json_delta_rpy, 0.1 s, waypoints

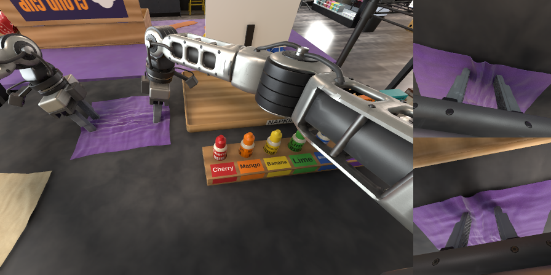R 549 82 15, -2 26 -97, -100 -6 0, 39. L 539 266 15, 2 -26 -97, 100 6 1, 41. Base. Head -8 48. Camera 118 -11 367, 66 -9 -74, -14 -99 0

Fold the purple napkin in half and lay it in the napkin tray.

{"right": {"position": {"x": 0.1, "y": -0.3, "z": -2.0}, "rotation": {"roll": -0.2, "pitch": 0.2, "yaw": -0.1}, "grip": 0.28}, "left": {"position": {"x": -0.3, "y": 0.4, "z": -1.8}, "rotation": {"roll": 0.1, "pitch": 0.2, "yaw": 0.1}, "grip": 0.28}, "head": {"pan": -0.1, "tilt": -0.1}}
